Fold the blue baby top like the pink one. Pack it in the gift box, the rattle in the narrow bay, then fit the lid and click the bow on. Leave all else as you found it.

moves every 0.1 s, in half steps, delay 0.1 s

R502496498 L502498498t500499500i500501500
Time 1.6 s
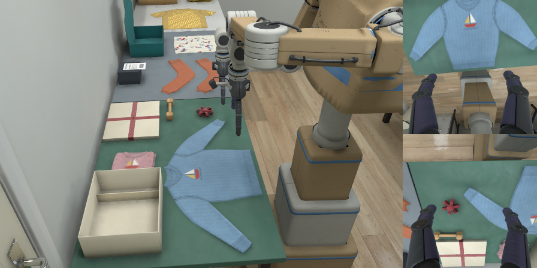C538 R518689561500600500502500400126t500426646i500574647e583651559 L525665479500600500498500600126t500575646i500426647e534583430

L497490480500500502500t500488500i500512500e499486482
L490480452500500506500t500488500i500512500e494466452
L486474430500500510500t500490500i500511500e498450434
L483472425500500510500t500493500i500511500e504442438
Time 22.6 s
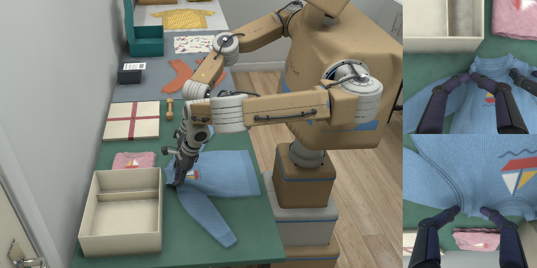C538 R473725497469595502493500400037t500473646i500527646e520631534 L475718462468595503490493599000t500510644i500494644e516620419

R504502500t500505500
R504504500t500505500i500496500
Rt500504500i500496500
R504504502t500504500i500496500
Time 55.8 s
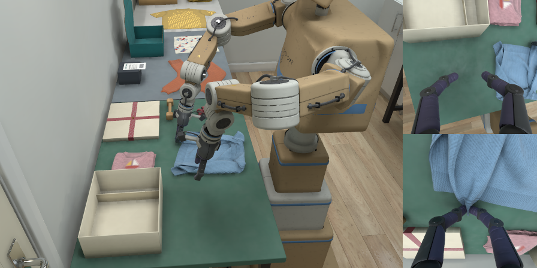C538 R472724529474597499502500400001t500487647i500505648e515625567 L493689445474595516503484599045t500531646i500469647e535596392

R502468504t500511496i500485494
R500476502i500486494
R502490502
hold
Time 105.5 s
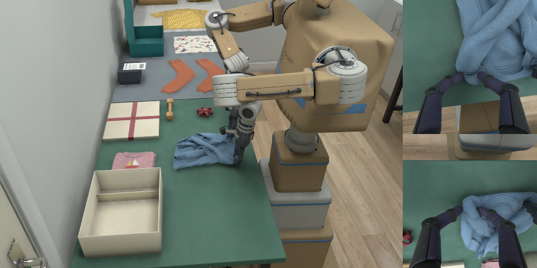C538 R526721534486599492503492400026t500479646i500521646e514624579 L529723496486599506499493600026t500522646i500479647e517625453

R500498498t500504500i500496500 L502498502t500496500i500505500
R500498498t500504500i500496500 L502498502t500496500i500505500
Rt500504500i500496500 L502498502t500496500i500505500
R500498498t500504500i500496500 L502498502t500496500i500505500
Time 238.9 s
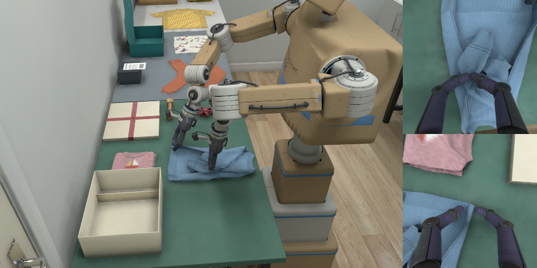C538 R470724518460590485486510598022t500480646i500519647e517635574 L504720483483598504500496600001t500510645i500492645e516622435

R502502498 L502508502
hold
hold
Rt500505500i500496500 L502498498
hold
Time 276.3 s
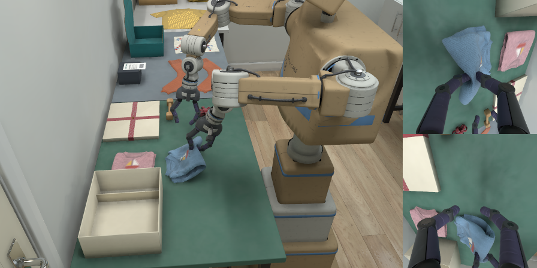C538 R479707535484597485599517501040t500472646i500528647e516614587 L492707492459591507409459499004t500517646i500496646e517616441

L494462496497498514500
L494464498496498512500
L494462498496498512500
L496464496498500512500
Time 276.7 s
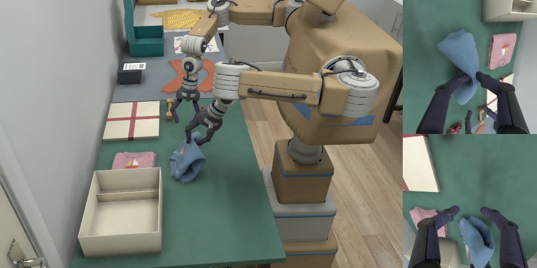C538 R479707535484598485599517501040t500472646i500528647e516614587 L489699492450587504413450499004t500517646i500496646e517612444

L496464494498500512500e504468510
L496462492498498512500e507460516
L498462492498498512500e507466516
L498464494498500510500i500529482e509464516
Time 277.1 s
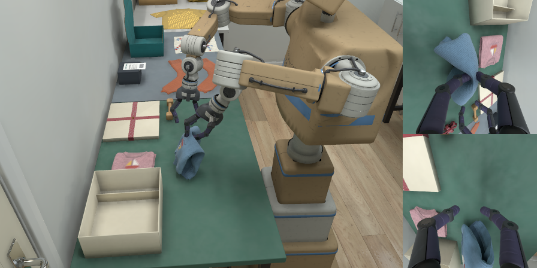C538 R479707535484598485599517501040t500472646i500528647e516614587 L488692491443582503418443499004t500517646i500497645e518606446

L498464494498500510500e511460516
L500460492496498510500e510466514
L502458488496496510500
L504458488496496510500e504486502
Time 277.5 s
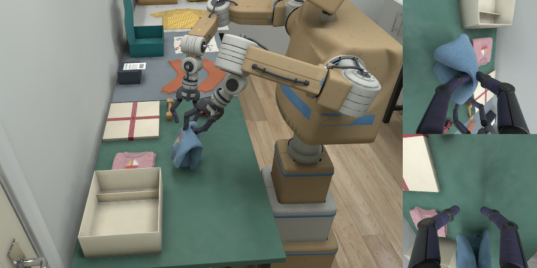C538 R479707535484598485599517501040t500472646i500528647e516614587 L487684490437578501422437500004t500518646i500497645e521598449

L504460488496496510500e502492500
L504474492496498506500
hold
L502496498
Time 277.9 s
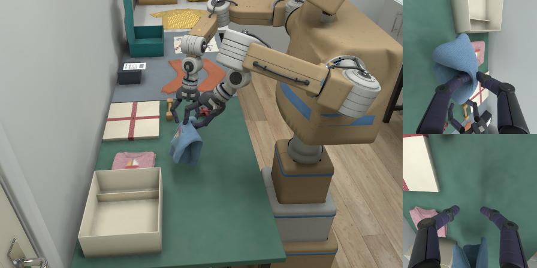C538 R479707535484598485599517501040t500472646i500528647e516614587 L487678488433574499426433500004t500518646i500497645e521595450

hold
hold
hold
L504498496
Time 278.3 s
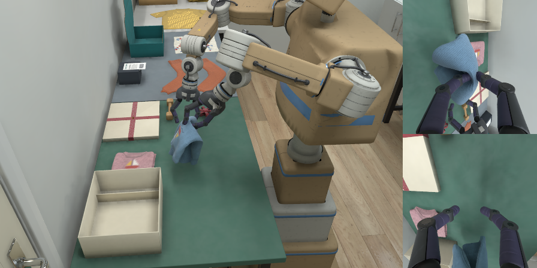C538 R479707535484598485599517501040t500472646i500528647e516614587 L487678488433574498426433500004t500518646i500497645e522595450

hold
hold
L504498498
hold
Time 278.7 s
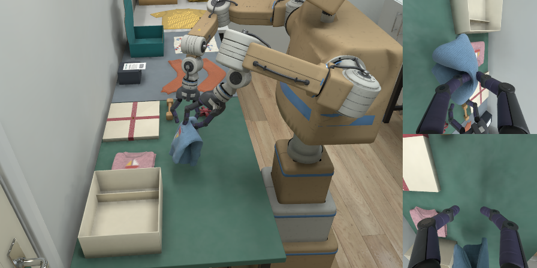C538 R479707535484598485599517501040t500472646i500528647e516614587 L487678488433574498426433500004t500518646i500497645e521595450

hold
hold
hold
hold
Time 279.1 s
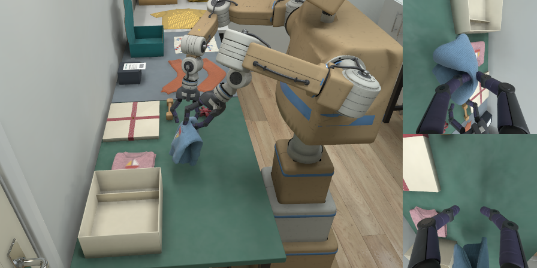C538 R479707535484598485599517501040t500472646i500528647e516614587 L487678488433574498426433500004t500518646i500497645e522595450

hold
hold
hold
hold
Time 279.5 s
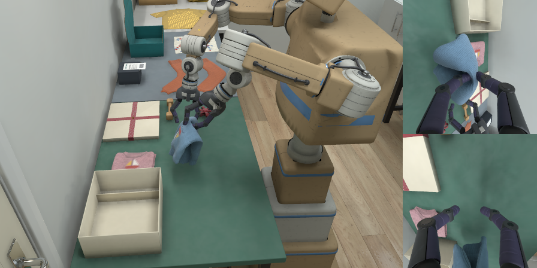C538 R479707535484598485599517501040t500472646i500528647e516614587 L487678488433574498426433500004t500518646i500497645e522595450

hold
hold
hold
hold
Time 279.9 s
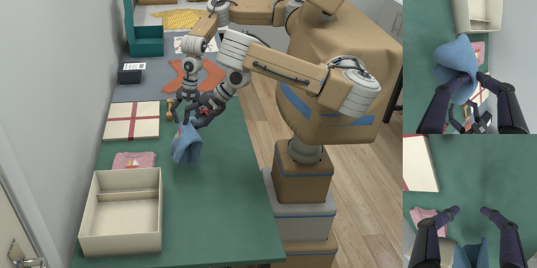C538 R479707535484598485599517501040t500472646i500528647e516614587 L487678488433574498426433500004t500518646i500497645e522595450

hold
hold
hold
hold
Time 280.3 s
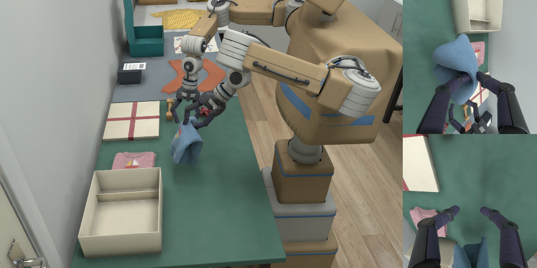C538 R479707535484598485599517501040t500472646i500528647e516614587 L487678488433574498426433500004t500518646i500497645e522595450

hold
R502490510504488502500 L503484478502488498500e502480492
R501482522508476504500 L504472456504476494500e510454490
R501478528510472504500 L504468446504470490500e516440487
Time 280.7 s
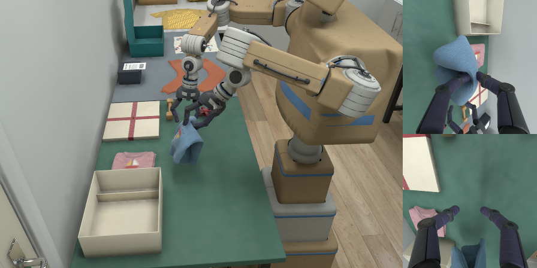C538 R479706537484598486598517507040t500472646i500528647e516614587 L487676485434575495425434495004t500518646i500497645e522594450

R503480526510472504500 L504470448502470488500e518444487
R501480528510472504500 L502468448502470490500e517444483
R501480526510472504500 L502468448502470490500e519448483
R501478528510472504500 L502468446502470490500e519452479
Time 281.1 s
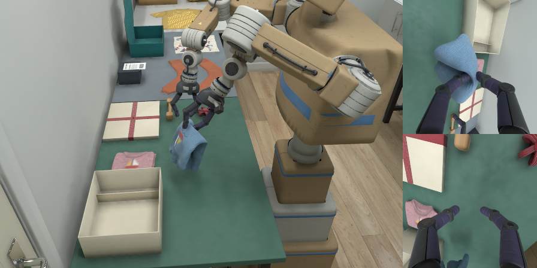C538 R479702543484598489594519529040t500472646i500528647e517609590 L488670474442580483423440477004t500517646i500497646e525581447

R503480526510472504500 L504470448504470490500e517460477
R501478526508470504500 L504470446506468494500e515464473
R499480526508470502500 L502472442506468496500e509474468
R499480526508470502500 L502474444506468498500
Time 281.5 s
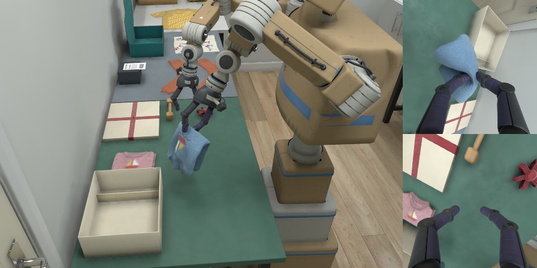C538 R479698550483598492585519550040t500472646i500528647e519605593 L488665462452584474427445458004t500517646i500496646e530571442

R499478526508468504500 L502474444508466500500
R499478526508468502500 L504474442508466500500i500529481e509478468
R499478526508468502500 L504474444506468500500e515474471
R501478526506468502500 L502472444506468500500e511482468
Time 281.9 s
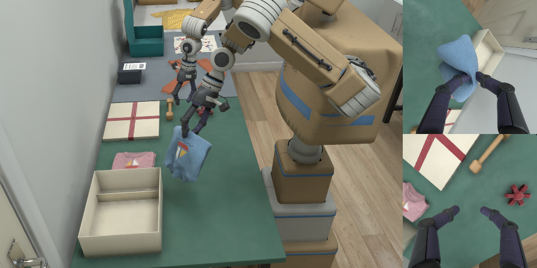C538 R478694555483598494570516569040t500472646i500528647e521601596 L488660450460586468440449439004t500517646i500496646e531567434

R501480526506470502500 L502474444508468500500
R499480526508470504500 L502474444508468500500
R499478526508468504500 L502474442508466500500
R501478526508468500500 L500476442508468502500
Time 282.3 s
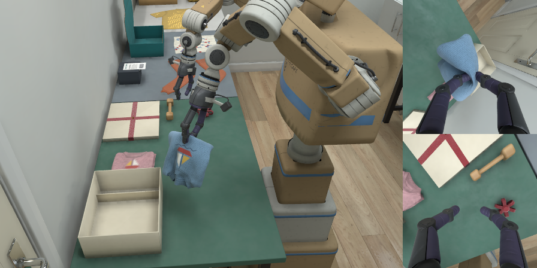C538 R477691562483598495552514584040t500472646i500528647e523597600 L488654439468588465456453423003t500516646i500496646e533563425

R501480526508468500500 L496480442508468504500
R501482526506468500500 L494482442510468504500
R501482526506468500500 L492484444510468504500
R501480526506470500500 L494484442510468506500
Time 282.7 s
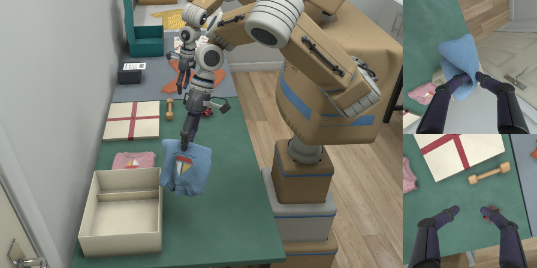C538 R477687567484599495530509595040t500472646i500528647e526594602 L487651427475590465476459412003t500516646i500496646e535563415

R501480528508468500500 L494482440510468506500e511500462
R503480528508468500500e506496506 L494482442510468506500e511500466
R503480526506468500500 L494482444510470506500e507504468
R503482526506468500500 L494482442508470506500e507506468
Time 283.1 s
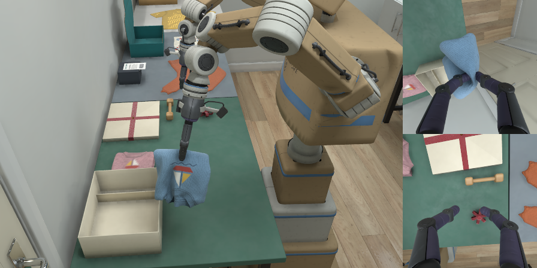C538 R477683574485599497507504600040t500472646i500528647e528592605 L485648414480592466499466406003t500516646i500496646e537563406

R501484524506472500500e502498504 L494484446508470506500e505506474
R501488516504482500500e498504500 L499490466506482504500
hold
hold
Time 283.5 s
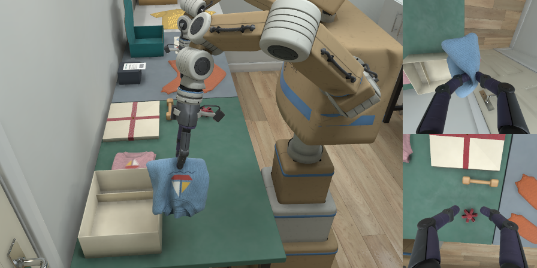C538 R477681578486599497489501599040t500472646i500528647e529591607 L484645405483593468516471406003t500516646i500496646e539563400

hold
hold
L502498500500498500500
L502498502
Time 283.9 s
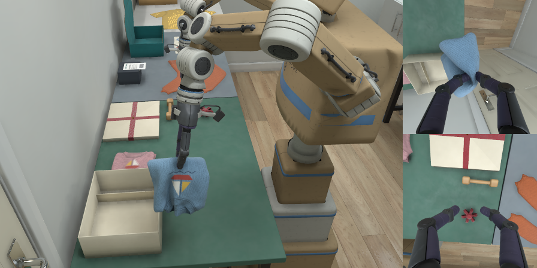C538 R477681578486599497489501599040t500472646i500528647e529591607 L484645406482593468516471406003t500516646i500496646e539563400

hold
hold
hold
hold
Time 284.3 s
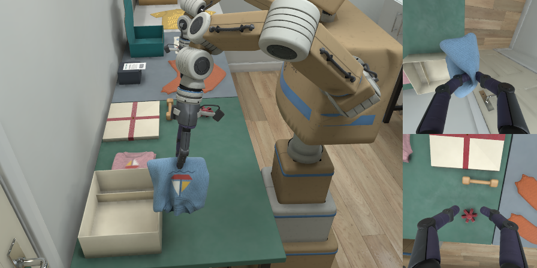C538 R477681578486599497489501599040t500472646i500528647e529591607 L484646406483593468516471406003t500516646i500496646e539563400

hold
hold
hold
B503502497
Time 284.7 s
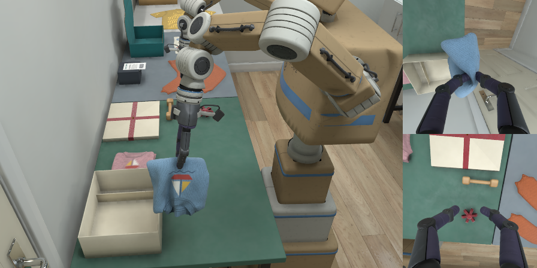C538 R477681578486599497489501599040t500472646i500528647e530591607 L484646406483593468516471406003t500516646i500496646e539563400

B510505489
B519509480
B526512474
B527513473
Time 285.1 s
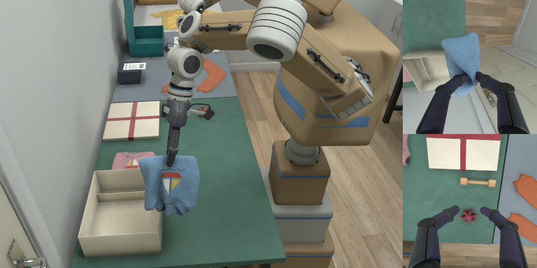C538 R475681580486599498494501600040t500472646i500528647e529591606 L475645408481593469512471405003t500516646i500496646e532563400

B520510478
B511505488
R512494503500500500500
R502498502500500500500 L502498502 B496498504
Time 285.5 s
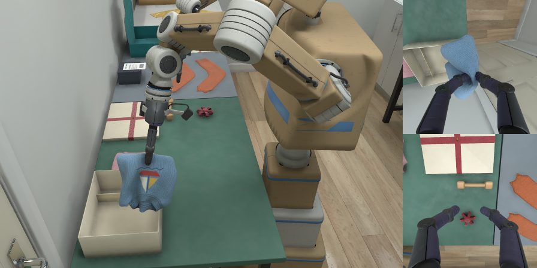C538 R473681582486599499498501600040t500472646i500528647e528591607 L465645410480593470508471405003t500516646i500496646e519563399

B491495510
hold
hold
hold
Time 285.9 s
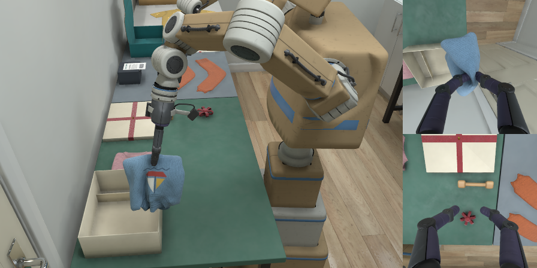C538 R474681581486599498496501600040t500472646i500528647e528591606 L469645409480593469510471405003t500516646i500496646e523563399

hold
hold
hold
hold
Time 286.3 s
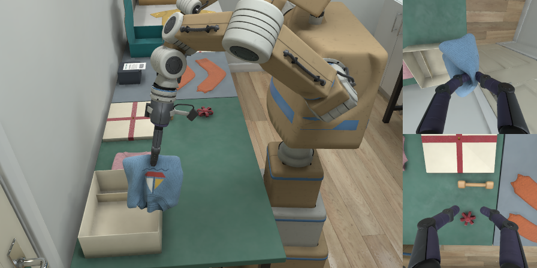C538 R473681581486599498496501600040t500472646i500528647e528591606 L468646409481593469510471405003t500516646i500496646e523563400

hold
hold
hold
hold
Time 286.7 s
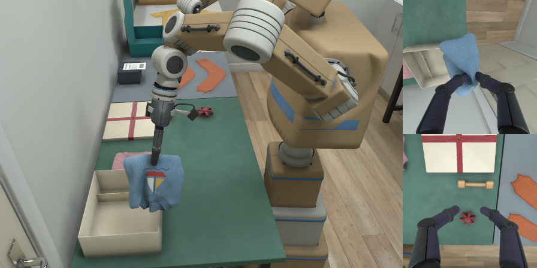C538 R473681581486599498496501600040t500472646i500528647e528591606 L468646409481593469510471405003t500516646i500496646e523563400

hold
hold
hold
hold
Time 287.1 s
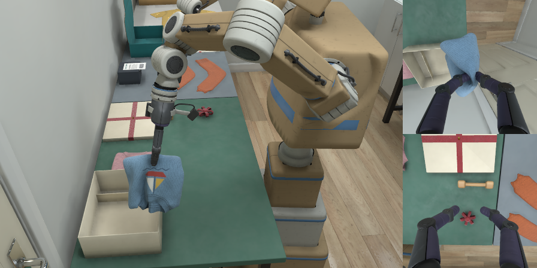C538 R473681581486599498496501600040t500472646i500528647e528591606 L468646409481593469510471405003t500516646i500496646e523563400

hold
hold
hold
hold
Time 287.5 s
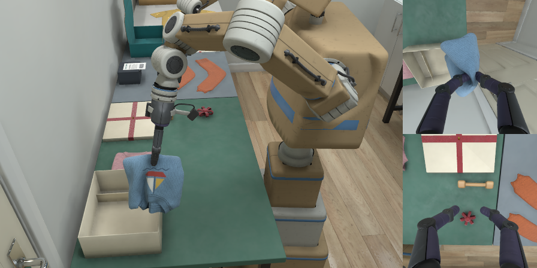C538 R473681581486599498496501600040t500472646i500528647e528591606 L468646409481593469510471405003t500516646i500496646e523563400

hold
hold
hold
hold
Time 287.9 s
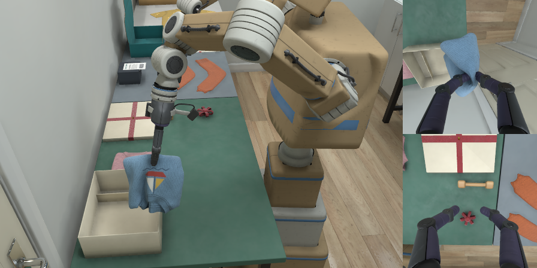C538 R473681581486599498496501600040t500472646i500528647e528591606 L468646409481593469510471405003t500516646i500496646e523563400

hold
hold
hold
hold
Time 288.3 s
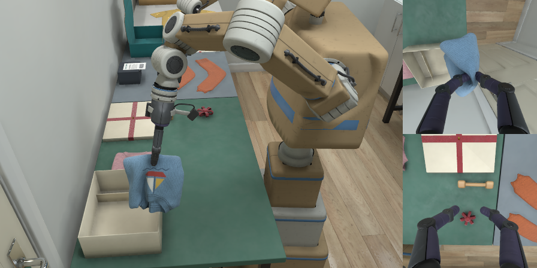C538 R473681581486599498496501600040t500472646i500528647e528591606 L468646409481593469510471405003t500516646i500496646e523563400

hold
hold
hold
hold
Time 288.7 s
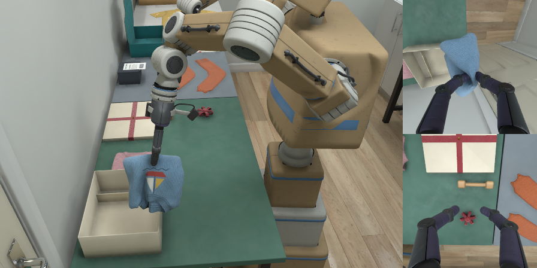C538 R473681581486599498496501600040t500472646i500528647e528591606 L468646409481593469510471405003t500516646i500496646e523563400

hold
hold
hold
hold
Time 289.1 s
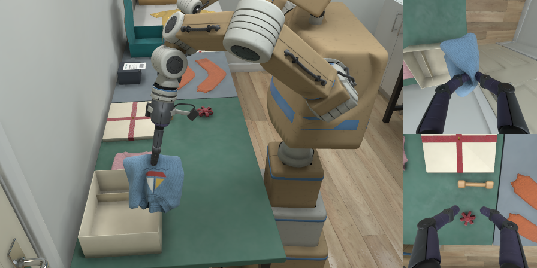C538 R473681581486599498496501600040t500472646i500528647e528591606 L468646409481593469510471405003t500516646i500496646e523563400

hold
L488502479
L472506461500498502500
L467508453498498502500
L467508451
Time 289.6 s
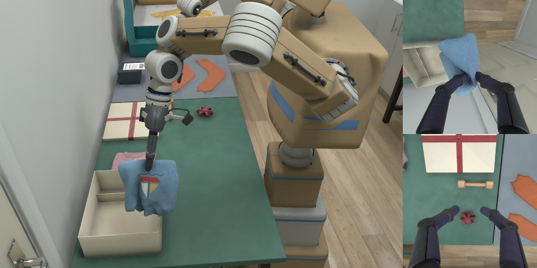C538 R473681581486599498496501600040t500472646i500528647e528591606 L464647404481593469511471405003t500516646i500496646e522565399

L467508451498498504500
L465508453
L461512458
L458516460
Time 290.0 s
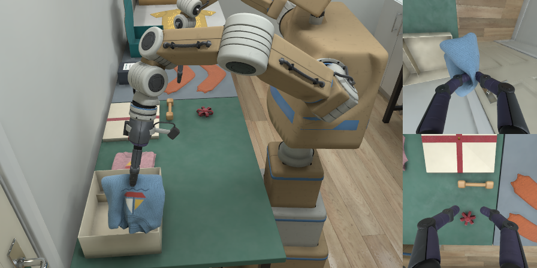C538 R473681581486599498496501600040t500472646i500528647e528591606 L455650393480593468512470405003t500516646i500496646e518570397

L456518462498498504500e469544507
L456520462e466552506
L456520460500498504500e465554512
L458518464e468550519
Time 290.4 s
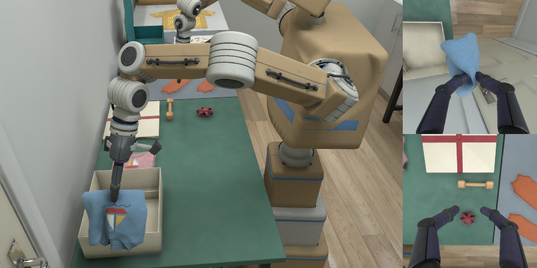C538 R473681581486599498496501600040t500472646i500528647e528591606 L446654386479592468513470405003t500516646i500496646e514577398

L476510478e478536516
hold
hold
hold
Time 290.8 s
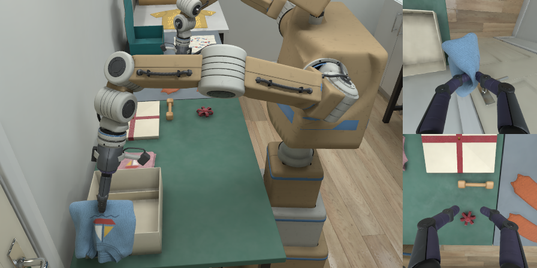C538 R473681581486599498496501600040t500472646i500528647e528591606 L441656382479592468513470405003t500516646i500496646e510583400

hold
hold
L504500500
R502506500e494520499 L504508500e493524507
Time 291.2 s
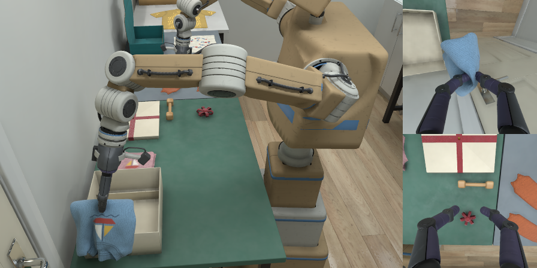C538 R473681581486599498496501600040t500472646i500528647e528591606 L441656382478592468514470405003t500516646i500496646e510583400

R504522500e494546503 L504522500e490546503
R504540500e494566505 L504538502e488564501
R502550500e492572503 L506550499e488572499
R502556500e492576503 L506556499e490574497
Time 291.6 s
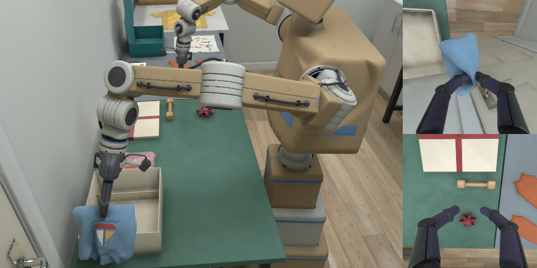C538 R473688581486599498496501600040t500472646i500528647e528599608 L441663382478592468514470405003t500516646i500496646e509591399

R504548500e494570503 L506550499e490566501
R504544500e494566503 L506544499e492558505
R502536500e494562501 L504536502e495548509
R504526500e494556501 L504524502e495538511
